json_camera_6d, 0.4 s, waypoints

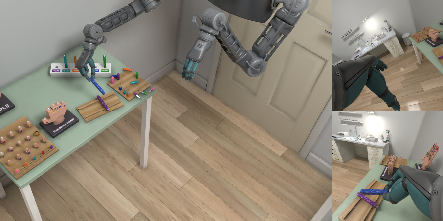R -363 -156 1952, 24 84 48, -70 49 -51, 1, tips 15 35 124, 16 57 126, 7 45 63, -10 43 56. L 108 -177 1692, -7 65 76, 51 -63 58, 96, tips 15 12 123, 21 -106 124, 4 -106 125, -13 -107 122. Base. Camera 2301, 7 -65 -76
{"right": {"position": [-0.363, -0.156, 1.952], "rotation": [0.671, 0.211, -0.711, -0.701, 0.494, -0.514], "gripper": 0.001, "thumb": [0.015, 0.035, 0.124], "index": [0.016, 0.057, 0.126], "middle": [0.007, 0.045, 0.063], "ring": [-0.010, 0.043, 0.056]}, "left": {"position": [0.108, -0.177, 1.692], "rotation": [-0.854, -0.433, 0.287, 0.515, -0.629, 0.583], "gripper": 0.096, "thumb": [0.015, 0.012, 0.123], "index": [0.021, -0.106, 0.124], "middle": [0.004, -0.106, 0.125], "ring": [-0.013, -0.107, 0.122]}, "base": [0.000, 0.000, 0.000]}

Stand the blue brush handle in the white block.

{"right": {"position": [-0.362, -0.212, 1.975], "rotation": [0.868, 0.370, -0.332, -0.497, 0.613, -0.615], "gripper": 0.000, "thumb": [0.017, 0.048, 0.120], "index": [0.018, 0.044, 0.121], "middle": [0.007, 0.045, 0.063], "ring": [-0.010, 0.043, 0.056]}, "left": {"position": [0.108, -0.177, 1.692], "rotation": [-0.855, -0.433, 0.287, 0.514, -0.629, 0.583], "gripper": 0.096, "thumb": [0.015, 0.012, 0.123], "index": [0.021, -0.106, 0.124], "middle": [0.004, -0.106, 0.125], "ring": [-0.013, -0.107, 0.122]}, "base": [0.000, 0.000, 0.000]}
